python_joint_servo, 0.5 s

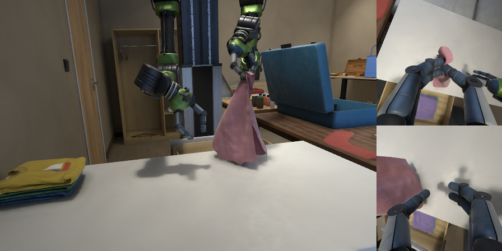R joints 25 2 95 60 -108 67, 493 -253 937, 27 31 -91, 14 -95 -28, 36, tips 0 -27 145, 12 26 147, -12 26 147. L joints -35 2 125 18 -74 121, 494 -58 1110, 55 -5 -83, 6 -99 10, 0, tips 0 11 144, 12 0 146, -12 0 145. Torso joints 748. Base. Camera 1226 -517 1149, -92 30 -24, 32 95 -4
right.servo_j([0.437, 0.042, 1.650, 1.041, -1.885, 1.162])
right.gripper.move(0.036)
right.move_thumb(0.000, -0.027, 0.145)
right.move_index(0.012, 0.026, 0.147)
right.move_middle(-0.012, 0.026, 0.147)
left.servo_j([-0.603, 0.029, 2.180, 0.313, -1.298, 2.107])
left.gripper.move(0.000)
left.move_thumb(0.000, 0.011, 0.144)
left.move_index(0.012, 0.000, 0.146)
left.move_middle(-0.012, 0.000, 0.145)
torso.move(0.748)
base.move(0.000, 0.000, 0.000)

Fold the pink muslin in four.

right.servo_j([0.491, -0.088, 1.785, 1.028, -1.962, 0.803])
right.gripper.move(0.035)
left.servo_j([-0.548, 0.061, 2.285, 0.329, -1.382, 2.065])
left.move_thumb(0.000, -0.011, 0.133)
left.move_index(0.012, 0.018, 0.136)
left.move_middle(-0.012, 0.014, 0.137)
